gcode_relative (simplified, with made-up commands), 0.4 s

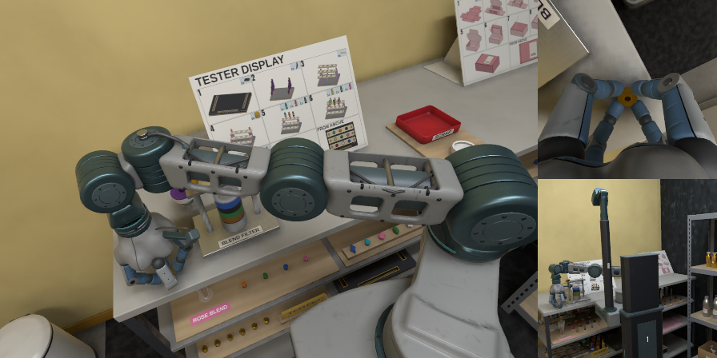R 317 408 19, 0 0 -100, -42 91 0, 23, tips 0 -21 156, 21 0 156, 0 21 156, -21 0 156. Base. Camera -35 208 553, 72 -7 -69, -20 -97 -11

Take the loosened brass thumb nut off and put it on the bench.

G91 G1 X0.0 Y0.0 Z0.0 A0.0 B0.0 C0.0 S32.9
M100 (thumb) 0.0 -10.4 2.3
M100 (index) 13.0 2.0 3.5
M100 (middle) 0.0 12.9 3.4
M100 (ring) -13.8 2.0 3.4
